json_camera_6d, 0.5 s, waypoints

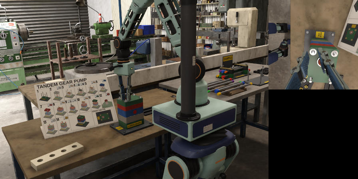R -45 36 1389, 5 96 28, -82 -12 57, 27. Base. Camera 608, -5 -96 -27
{"arm": {"position": [-0.045, 0.036, 1.389], "rotation": [-0.576, 0.256, -0.777, -0.816, -0.120, 0.565], "gripper": 0.027}, "base": [0.000, 0.000, 0.000]}

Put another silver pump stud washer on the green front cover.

{"arm": {"position": [-0.031, -0.013, 1.387], "rotation": [-0.576, 0.255, -0.776, -0.816, -0.122, 0.566], "gripper": 0.027}, "base": [0.000, 0.000, 0.000]}
